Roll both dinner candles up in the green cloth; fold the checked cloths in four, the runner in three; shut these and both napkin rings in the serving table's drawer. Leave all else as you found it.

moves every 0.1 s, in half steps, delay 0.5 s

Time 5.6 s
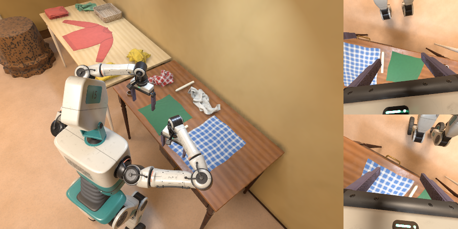C550 R508788428500600500414500551128e539732361 L461754485500600500414500551128e387700486

B500500580
B500500578
B500500575
B500500572
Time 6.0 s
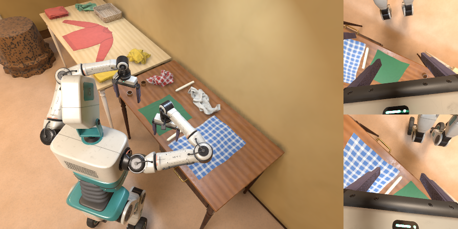C550 R496788452500600500404500528128e542732394 L437754496500600500404500529128e364700479

B500500567
B500500562
B500500556
B500500549
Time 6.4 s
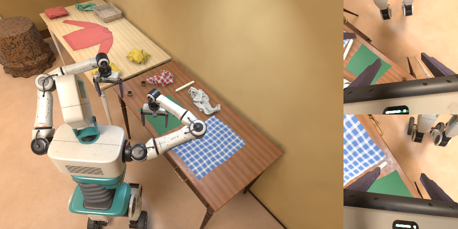C550 R478788473500600500400500504128e537732427 L410754500500600500400500504128e344700466

L502498501 B500500542
B500500535
B500500528
B500500519
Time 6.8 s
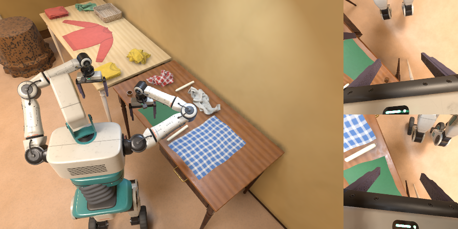C550 R460788486500600500401500483128e527732454 L387754499500600500401500484128e330700452

R503500500 B500500511
L503500500 B503500504
B514500500
L500502503 B529500499
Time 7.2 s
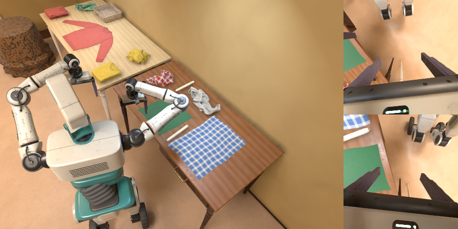C550 R447788492500600500404500471128e517732469 L373754496500600500404500471128e322700442

B542500500
B548500500
B544500500
B532500500
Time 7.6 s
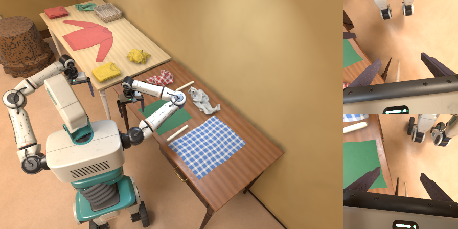C550 R443788494500600500406500467128e514732474 L369754494500600500406500467128e320700439

B515500500
B503500497
B500500490
B503500482
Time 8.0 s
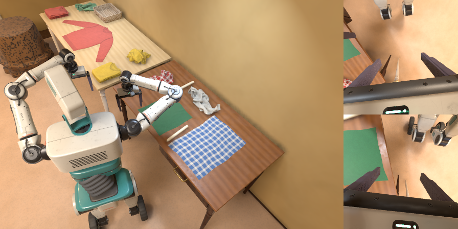C550 R438788509500600500406500467128e509732489 L364754510500600500406500467128e315700454

B507500474
R502500501 B509500466
L503500500 B511499458
B513499451
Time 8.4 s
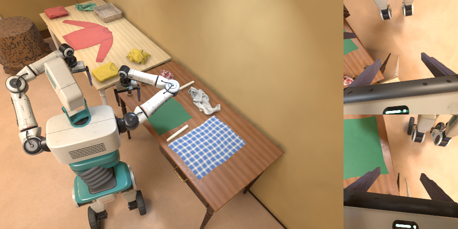C550 R435788517500600500405500468128e507732496 L361754518500600500405500468128e313700464

B515499445
B516500439
B517499433
R501500498 B518499429
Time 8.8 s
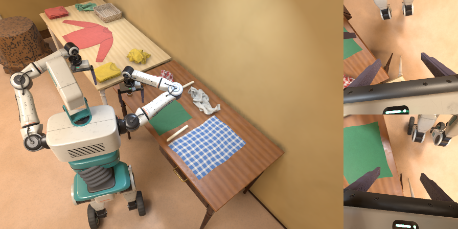C550 R444788516500600500403500476128e514732488 L370754524500600500403500476128e317700475

L502500501 B519499425
B519499422
B520498420
B521498419
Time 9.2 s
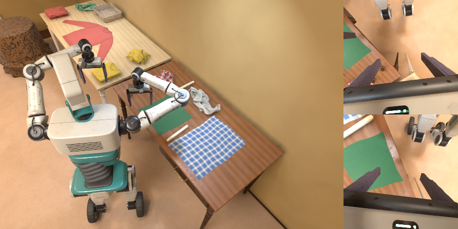C550 R457788514500600500400500491128e521732476 L385754532500600500400500491128e325700490

L502500500 B521498418
B520498418
B520499419
B520499421
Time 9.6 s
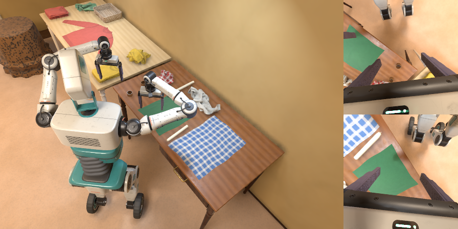C550 R476788505500600500401500513128e530732455 L410754540500600500401500513128e342700512

R500500500 B520499423
B519498427
B517499431
B516499437
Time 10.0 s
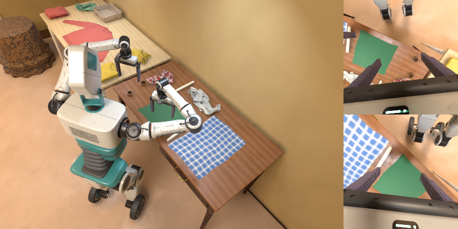C550 R494788492500600500407500537128e534732429 L440754541500600500407500537128e366700531

B514499442
B513499448
R500500500 B511500455
L498500501 B510500462
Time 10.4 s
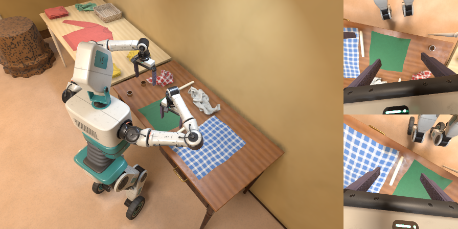C550 R509788473500600500420500560128e531732400 L469754535500600500420500560128e399700545

R499500503 B508500470
B506500478
B503500486
L497498502
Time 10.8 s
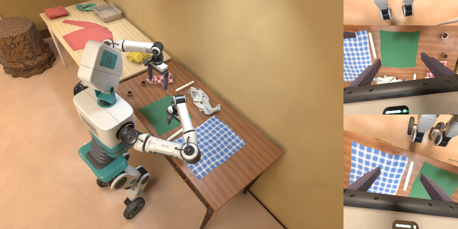C550 R516788461500600500430500572128e527733387 L486754528500600500430500572128e415700548

hold
hold
R501500502
hold
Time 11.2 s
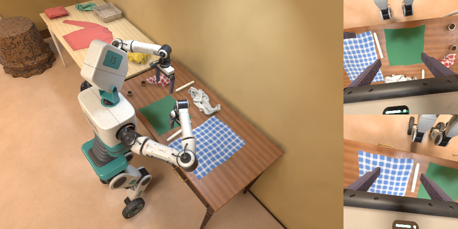C550 R519788452500600500438500578128e522732378 L495754522500600500438500578128e427700550

hold
hold
E493502
E472510
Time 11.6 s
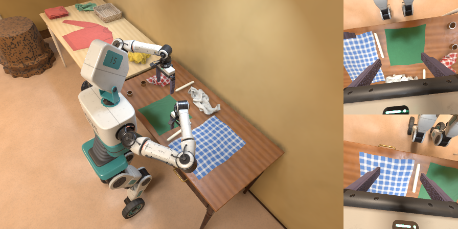C550 R519788452500600500438500579128e522732378 L495754522500600500438500579128e427700550

E444520
E426526
E430525
E453516
hold
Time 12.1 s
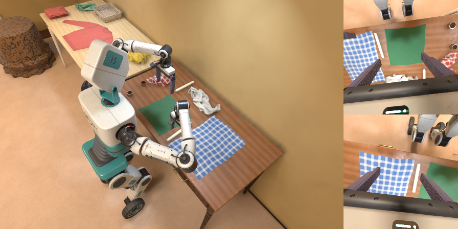C550 R519788452500600500438500579128e522732378 L495754522500600500438500579128e427700550

hold
hold
hold
hold
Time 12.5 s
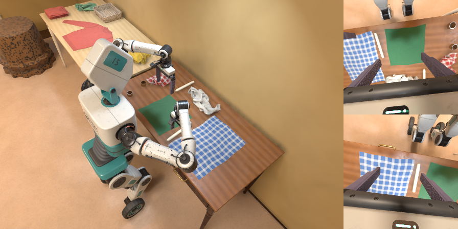C550 R519788452500600500438500579128e522732378 L495754522500600500438500579128e427700550

hold
R501506506500516500496 L505510514501484498497
R500510513500532500492 L509522527504468495493
R500512516500536500500 L511528534504462495500
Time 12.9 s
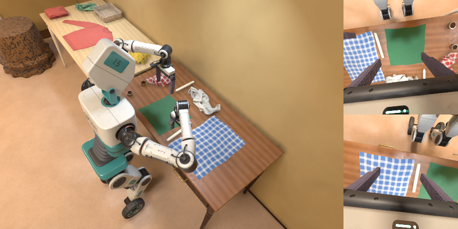C550 R519788452500600500438500579128e522732378 L495754522500600500438500579128e427700550

R500512516500536500488 L513526533502462494490
R499512514500536500500 L512524530502464494500
R499512514500538500497 L511524531502464494496
R500512516500538500500 L513526533503462492500
R500512516500536500496 L513526533503462492496e492498507
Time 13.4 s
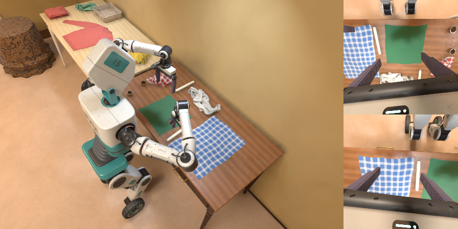C550 R519790454500600500454500589127e523732380 L497758527502600502425500566128e426700552

R499512514500536500500 L511526531501464493500e492498507
R499512514500536500496 L511524531501464493497
R499512514501536498500e503494512 L513524533501464493500
R500512516503536500496e501492511 L513526533501464493496
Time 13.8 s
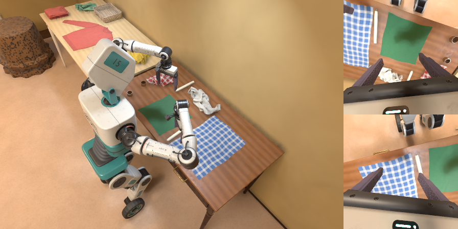C550 R519792457500600500477500597113e524732382 L499762533505600504411503545114e425701554

R502512514502536501500 L511526531500464490500
R500512516500536500497 L511526531500464490496
R499514514500536500500 L511524531499462492500
R499512514500536500496 L513524533499462492497
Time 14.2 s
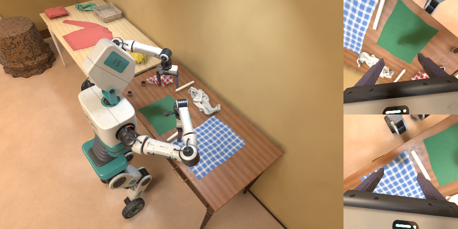C550 R519795460500600499505501600105e526731386 L502768540509599507402508519107e424701555

R499512514500538500500 L513524533500464490500
R499512514500538500496 L511526531499464489496
R502512514500536500500 L511526531497464490500
R502512514500536500496 L511524531497464490497e500502500
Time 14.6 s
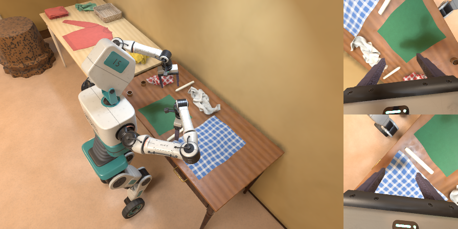C550 R519797463500600500532500595098e526730388 L504774547513599510401514491099e423702557

R500512516501536498500e502492514 L513524533497464490500
R499512514501536498497e502492514 L512524530497466488496
R500512516500536500500e505498514 L511526531497466488500
R499514514500536500496e505498514 L511526531496464489497
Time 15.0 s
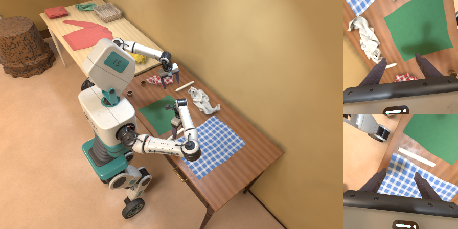C550 R518800467500600499557501582090e528730392 L507779554517598513409521463092e422704559

R499512514500536500500 L513526533496464489500e503520515
R500512516502536501496 L511526531496464489496e501524518
R500512516502536501500 L511526531495464486500e500518513
R500512513500536500496 L513524533495466486497e501518511
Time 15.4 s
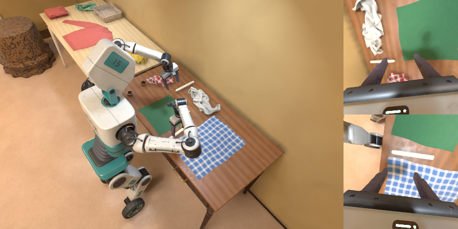C550 R519803470500600500578500563083e528729395 L509785561521597516424526440085e423705559

R499512514500538500500 L511524531494466488500e500524516
R500512516500538500497 L513524533494464488496e501530518
R500512516500536500500 L513526533495464486500e500526516
R500512516501536498496 L511526531495466486497
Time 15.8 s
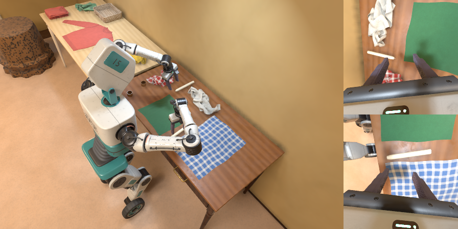C550 R519806473500600500592500540075e529729399 L512791568524595519446529421078e423709562

R499512514501536498500 L511524531493466487500
R500512513500536500496 L511524531493466487496e500530516
R500512513500536500500 L513524533494466485500
R499512514500536500496 L511526534494466485497
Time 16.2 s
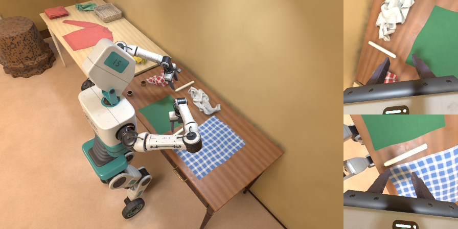C550 R519808476500600500599500512068e530729403 L515796575527594522472529409071e424714565

R500512516500536500500 L513526533492466484500
R500512516500538500497 L512526530491468485496
R499512514500538500500 L511526531491468485500e501530511
R499512514500536500496 L511524531492466484497e500534513
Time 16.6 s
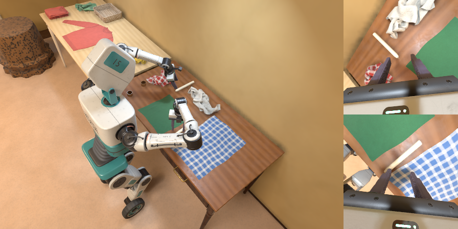C550 R519811479500600500599500484060e530729406 L517802582530592524499526403064e424719568

R500512516500536500500 L511524534492466484500e501528508
R500512516500536500496 L513526533490468484496e503520502
R500512516501536498500 L511526531490468484500e504518501
R500512513501534498500 L511524529491470485500e504520501
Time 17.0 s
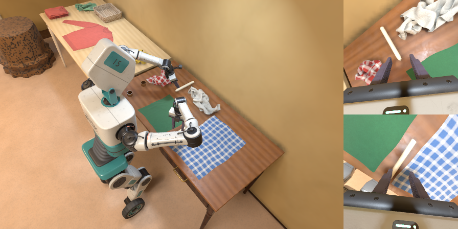C550 R519814483500600500590500457053e531729410 L520807589534590527526519405057e425724569

R499508507500520500500 L508512519496482489500
hold
R500500500
L500498500500500500500
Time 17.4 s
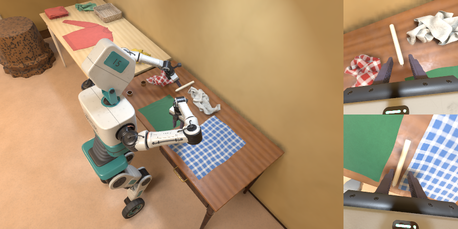C550 R518816486500600499575500434045e531730414 L522813596537588530551507414050e425730571

R500504500 L502504501
R500522500 L509524507
R500542500500502500497 L519546515500500500497
R502548501e504518508 L522554517
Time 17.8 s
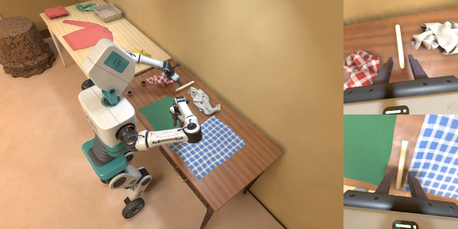C550 R518818487500600499567500425045e531730417 L523815599539586531561501421050e426733571

R502544501500500500496e503514510 L520548516500500500495
R500538500e502512507 L517540514
R500534500 L516536512
R499526502 L513528510
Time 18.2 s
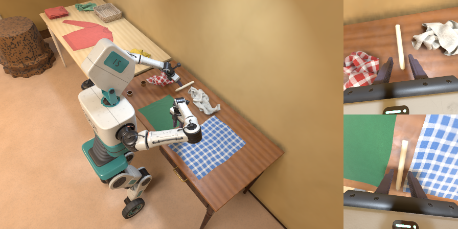C550 R518821487500600499567500425045e531731417 L525819600539587531561501421050e427734571

R500520500500500500497 L509522507501500498497
R500514500 L505514507
R500510500 L505510504
hold
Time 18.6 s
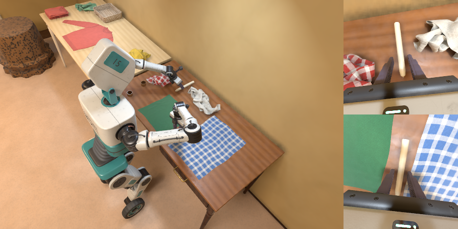C550 R519830487500600499566500425041e532734419 L529829604539587531561501421045e433744568

hold
hold
R500500500501500498496 L499500502500500500496
L500500500
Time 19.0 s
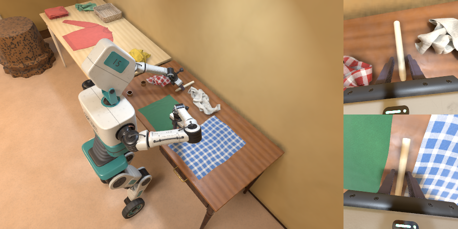C550 R519834488500600499566500425038e532737420 L531833605539586531561501421042e436750565

hold
hold
L500500500500500500496
R500500500500500500496
L500500500500500500496
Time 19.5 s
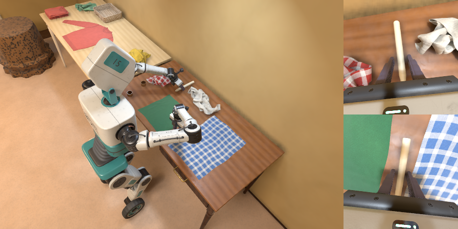C550 R518835488500600500566500425038e532737420 L531834605539586531561501421042e436751565

R500500500500500500496
L500500500500500500496
R500500500500500500496
L500500500500500500496
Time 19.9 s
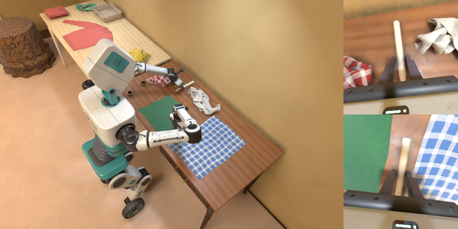C550 R519835488501600500566500425034e532737420 L531834605539586531561501421034e436751565

R500500500500500500496
L500500500500500500496
R500500500500500500496
L500500500500500500496
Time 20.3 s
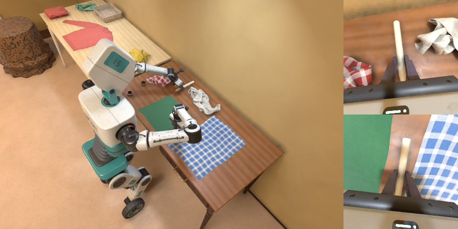C550 R519835488501600500566500425026e532737420 L531834605539586531561501421026e436751565

R500500500500500500505
L500500500500500500505
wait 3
R500478500 L498480499
R499458502 L497462498
R498456503 L494456498
R498466503499502502500 L495462496
R498480506499508502500 L495470496499502502500
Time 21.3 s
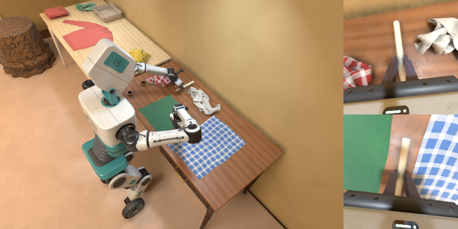C550 R519835488501600500566500425022e532737420 L531833605539586531561501421022e436751565

R495490509500516500500 L494476495499506502500
R493494515500522500500 L492478497499510502500
R492496519500526500500 L491478498499510502500
R490496523500528500500 L491480498499510502500
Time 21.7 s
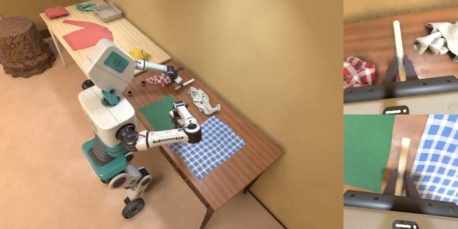C550 R518827488501600500566500425022e532734419 L530826605539586531561501421022e434746567

R489496527500530500500 L490480497500510500500
R489496530500530500500 L488480499500510500500
R488496534501532498500e493492535 L487482500500510500500
R487496536503534500500e490490538 L487482500499512502500
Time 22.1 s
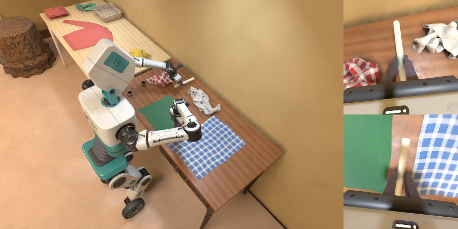C550 R517825490500600499556500417022e532733421 L529821604540587529557501418022e432742569

R488496539502534501500 L486482499499512502500
R488498541500534500500 L484484500499512502500
R487498543500536500500 L484484500500514500500
R484498543500538500500 L483484502500514500500
